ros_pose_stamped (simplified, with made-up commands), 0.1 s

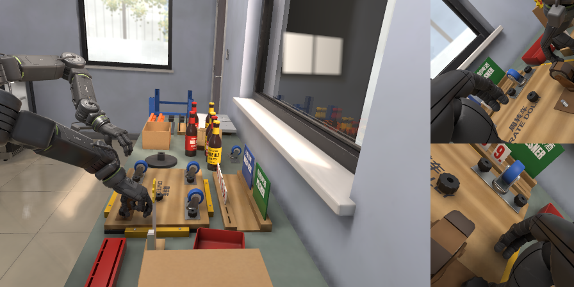R 578 -71 56, 0 0 -100, 100 1 0, 35, tips 8 16 104, 20 63 105, 5 64 105, -9 34 55, -18 33 50. L 497 143 153, 32 -19 -93, -80 47 -37, 50, tips 13 -8 105, 20 -71 106, 5 -70 105, -9 -34 56, -18 -33 50. Base. Camera 695 -810 519, 13 94 -31, 99 -11 6
right_pose: {position: {x: 0.5782, y: -0.0714, z: 0.0559}, orientation: {x: -0.702, y: -0.712, z: 0.001, w: 0.001}}
right_gripper: {position: 0.0348}
right_thumb: {thumb_x: 0.0078, thumb_y: 0.0163, thumb_z: 0.1037}
right_index: {index_x: 0.0199, index_y: 0.0634, index_z: 0.1055}
right_middle: {middle_x: 0.0048, middle_y: 0.0639, middle_z: 0.1053}
right_ring: {ring_x: -0.0086, ring_y: 0.0341, ring_z: 0.0552}
right_little: {little_x: -0.0184, little_y: 0.0332, little_z: 0.0499}
left_pose: {position: {x: 0.4970, y: 0.1434, z: 0.1534}, orientation: {x: -0.490, y: 0.851, z: -0.164, w: 0.095}}
left_gripper: {position: 0.0502}
left_thumb: {thumb_x: 0.0127, thumb_y: -0.0077, thumb_z: 0.1046}
left_index: {index_x: 0.0203, index_y: -0.0706, index_z: 0.1056}
left_middle: {middle_x: 0.0051, middle_y: -0.0705, middle_z: 0.1051}
left_ring: {ring_x: -0.0086, ring_y: -0.0339, ring_z: 0.0555}
left_little: {little_x: -0.0181, little_y: -0.0328, little_z: 0.0501}
base: {forward: 0.0000, left: 0.0000, turn_left: 0.000}

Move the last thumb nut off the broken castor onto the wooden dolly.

right_pose: {position: {x: 0.5796, y: -0.0550, z: 0.0556}, orientation: {x: -0.703, y: -0.711, z: 0.001, w: 0.000}}
right_gripper: {position: 0.0286}
right_thumb: {thumb_x: 0.0136, thumb_y: 0.0221, thumb_z: 0.1036}
right_index: {index_x: 0.0199, index_y: 0.0632, index_z: 0.1055}
right_middle: {middle_x: 0.0048, middle_y: 0.0645, middle_z: 0.1053}
right_little: {little_x: -0.0183, little_y: 0.0335, little_z: 0.0494}
left_pose: {position: {x: 0.4967, y: 0.1444, z: 0.1534}, orientation: {x: -0.490, y: 0.851, z: -0.165, w: 0.094}}
left_gripper: {position: 0.0503}
left_thumb: {thumb_x: 0.0132, thumb_y: -0.0075, thumb_z: 0.1046}
left_middle: {middle_x: 0.0050, middle_y: -0.0706, middle_z: 0.1050}
left_ring: {ring_x: -0.0086, ring_y: -0.0340, ring_z: 0.0551}
left_little: {little_x: -0.0178, little_y: -0.0329, little_z: 0.0496}
base: {forward: 0.0000, left: 0.0001, turn_left: 0.001}
